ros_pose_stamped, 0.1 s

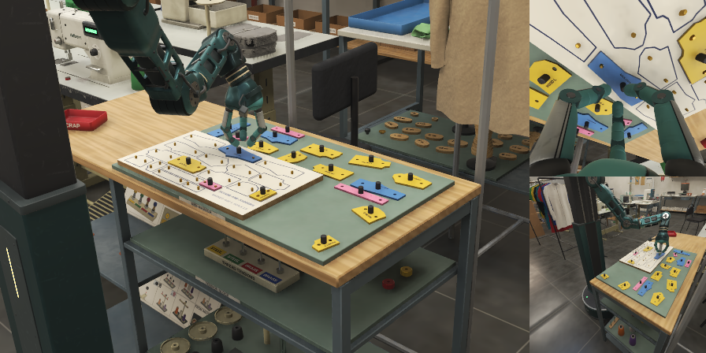R 506 220 69, 0 13 -99, -36 92 12, 24, tips 0 -20 152, 17 10 152, -18 10 153. Base. Camera -480 -1097 725, 56 71 -42, 77 -64 -5
pose: {position: {x: 0.5059, y: 0.2203, z: 0.0691}, orientation: {x: -0.184, y: 0.981, z: 0.065, w: 0.014}}
gripper: {position: 0.0238}
thumb: {thumb_x: 0.0000, thumb_y: -0.0204, thumb_z: 0.1522}
index: {index_x: 0.0171, index_y: 0.0099, index_z: 0.1524}
middle: {middle_x: -0.0178, middle_y: 0.0103, middle_z: 0.1528}
base: {forward: 0.0000, left: 0.0000, turn_left: 0.000}

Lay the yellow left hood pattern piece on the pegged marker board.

pose: {position: {x: 0.5415, y: 0.1851, z: 0.0729}, orientation: {x: -0.048, y: 0.995, z: 0.058, w: 0.059}}
gripper: {position: 0.0241}
index: {index_x: 0.0178, index_y: 0.0101, index_z: 0.1529}
middle: {middle_x: -0.0181, middle_y: 0.0101, middle_z: 0.1528}
